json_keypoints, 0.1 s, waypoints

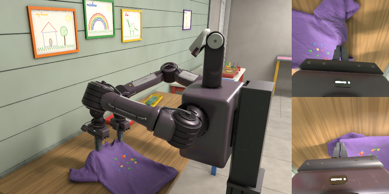R 569 -91 845, 4 0 -100, -99 12 -4, 2. L 568 89 879, 7 0 -100, 99 -14 7, 4. Base. Camera -175 866 1486, 49 -82 -31, -86 -52 0
{"right": {"points": [564.9, -91.0, 965.4, 580.3, -92.5, 845.9, 558.2, -89.9, 845.1]}, "left": {"points": [559.4, 88.9, 999.1, 579.6, 87.7, 880.2, 555.9, 91.0, 878.6]}, "base": [0.0, 0.0, 0.000]}

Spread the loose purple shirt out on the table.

{"right": {"points": [565.0, -91.6, 972.5, 580.0, -92.4, 853.0, 560.1, -91.2, 852.2]}, "left": {"points": [554.9, 88.4, 1012.0, 577.1, 86.6, 893.4, 551.1, 91.4, 891.4]}, "base": [-0.2, 0.4, 0.000]}
